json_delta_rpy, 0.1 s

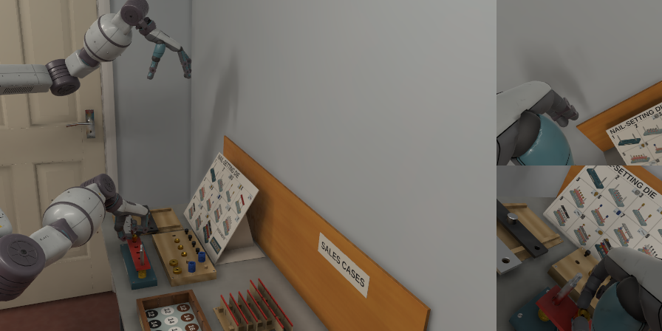R 588 -134 78, 5 1 -100, 98 21 5, 4, tips 25 40 133, 28 74 135, 9 56 78. L 800 131 587, 0 0 -100, -100 0 0, 119, tips 22 14 152, 30 -130 154, 6 -130 154. Base. Camera 236 -1608 888, 44 83 -34, 89 -45 5

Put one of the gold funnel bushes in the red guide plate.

{"right": {"position": {"x": -0.1, "y": -0.3, "z": -0.6}, "grip": 0.00}}
